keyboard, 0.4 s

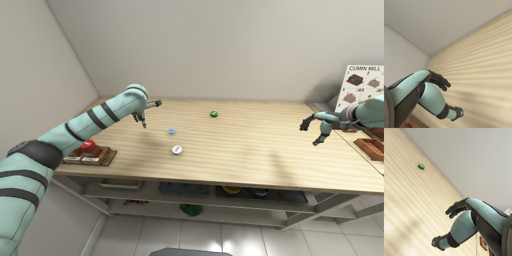R 400 319 306, 0 100 0, 7 0 100, 56, tips 13 5 104, 18 73 105, 3 73 105. L -245 393 466, 0 100 0, 65 0 -76, 51, tips 13 -8 104, 18 -71 106, 3 -71 105. Base. Camera 494, -1 68 73, 100 1 0

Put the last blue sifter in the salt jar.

R> x1 L> d98 f15 w25 e11
